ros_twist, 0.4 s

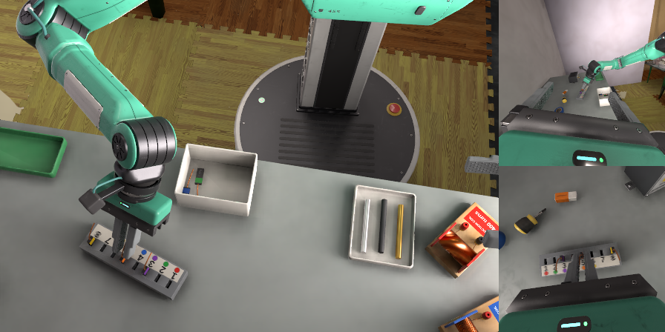R 597 -404 55, 51 -22 -83, -40 -92 0, 11. L 581 80 323, -3 -100 -7, -93 5 -36, 110. Camera 839 -181 903, -43 -3 -90, -8 100 0

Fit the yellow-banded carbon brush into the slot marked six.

right_twist: {linear: {x: -0.038, y: -0.094, z: 0.084}, angular: {x: 0.00, y: 0.00, z: 0.00}}
right_gripper: {position: 0.011}
left_twist: {linear: {x: 0.000, y: 0.000, z: 0.000}, angular: {x: 0.00, y: 0.00, z: 0.00}}
left_gripper: {position: 0.110}
